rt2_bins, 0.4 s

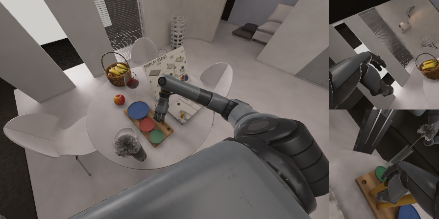R 442 -167 853, -3 4 -100, -70 71 5, 39, tips 17 19 123, 26 75 125, 6 75 124, -15 75 121. L 614 361 1238, 61 -9 -79, -77 19 -61, 60, tips 17 -9 124, 27 -85 125, 6 -85 125, -16 -85 121. Base. Head -24 55. Camera 116 -29 1449, 52 -23 -82, -41 -91 0

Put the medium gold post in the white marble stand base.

0 128 128 127 128 128 128 230 128 137 128 127 119 128 128 120 128 129 120 127 128 128 128 128 128 128 95 128 128 128 128 128 128 128 128 128 128 128 128 128 128 128 128 128
